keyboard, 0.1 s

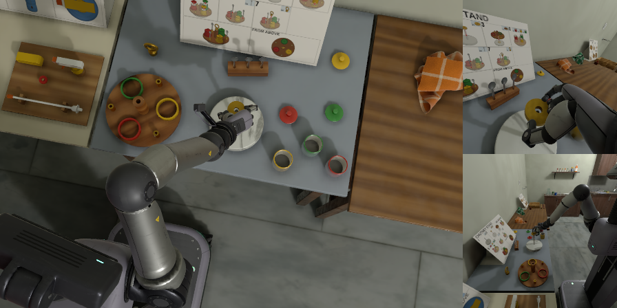R 6 1261 373, -16 83 54, 96 1 28, 27, tips 14 13 91, 13 67 91, 5 38 52, -9 36 47. Base. Camera 1411, 0 98 20, 100 0 0

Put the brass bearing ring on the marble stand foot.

> a1 f4 x15
